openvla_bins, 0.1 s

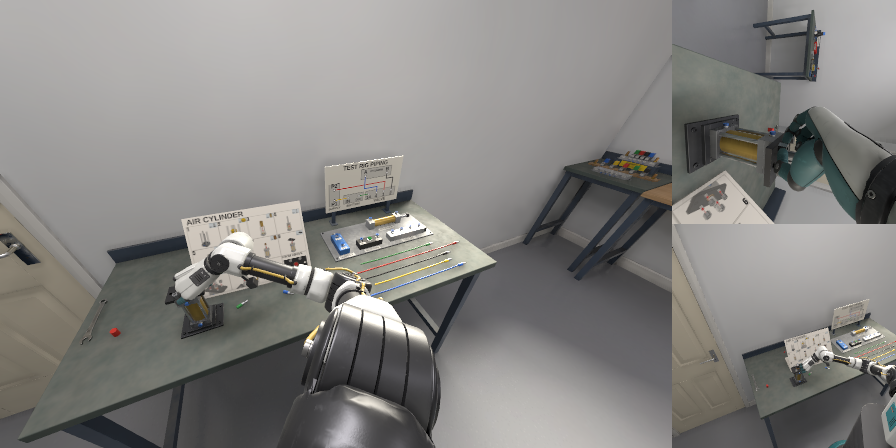R -425 199 657, -61 37 70, -51 50 -70, 1, tips 18 35 107, 19 59 109, 6 45 63, -10 43 56, -22 42 51. Base. Head -74 35. Camera 1564, 0 -82 -57

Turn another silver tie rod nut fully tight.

128 127 129 128 131 130 0 128 128 128 128 128 128 128 128 128 128 128 128 128 128 128 128 128 128 128 128
